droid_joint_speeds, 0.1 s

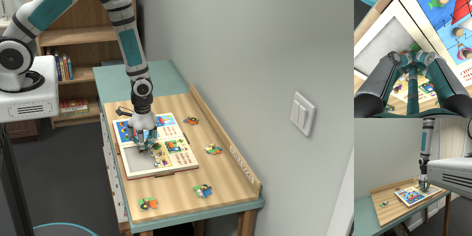R joints 5 40 127 0 12 -2, 441 -33 53, 0 0 -100, 100 -5 0, 6, tips 0 -9 147, 10 -2 147, 7 10 147, -7 10 147, -10 -3 146. Torso joints 780. Base. Camera 228 -1215 911, 24 82 -53, 96 -27 1

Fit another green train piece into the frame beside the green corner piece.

[0.00, 0.00, 0.00, 0.00, 0.00, 0.00, 0.94, 0.000, 0.000, 0.000, 0.000, 0.000, 0.000, 0.000, 0.000, 0.000, 0.000, 0.000, 0.000, 0.000, 0.000, 0.000, 0.000, 0.000, 0.000, 0.00]
